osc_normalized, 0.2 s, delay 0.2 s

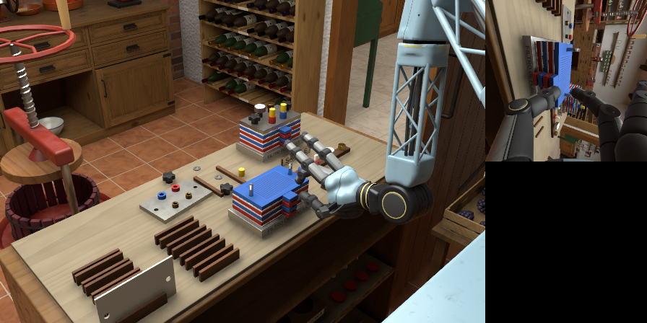R 639 -193 148, 94 3 -34, 34 1 94, 19, tips 0 -22 176, 30 124 158, 0 20 178, -30 124 157. Base. Camera -8 564 810, 65 -56 -51, -66 -75 -1

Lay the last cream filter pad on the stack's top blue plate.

[0.012, 0.137, 0.049, -0.006, 0.132, 0.047, 0.83, 0.000, -0.014, 0.006, 0.000, 0.013, -0.010, 0.000, 0.027, 0.015, 0.000, 0.012, -0.018, 0.000, 0.000, 0.000]
